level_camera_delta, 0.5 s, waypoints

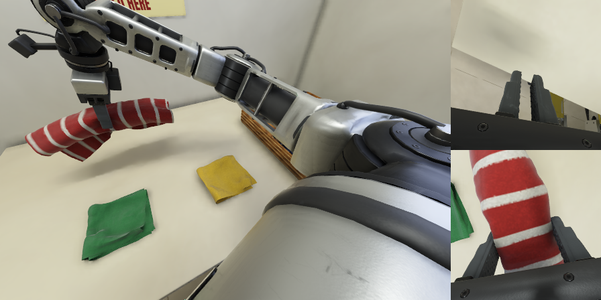R -299 207 329, -31 95 8, -38 -20 90, 62. L -427 269 -84, 0 100 -1, 75 0 66, 14. Base. Head -43 46. Camera 401, 0 72 70, 100 0 0

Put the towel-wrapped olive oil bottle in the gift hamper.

R572498501506502502491 L500500500501500501500 B500500500 E504501
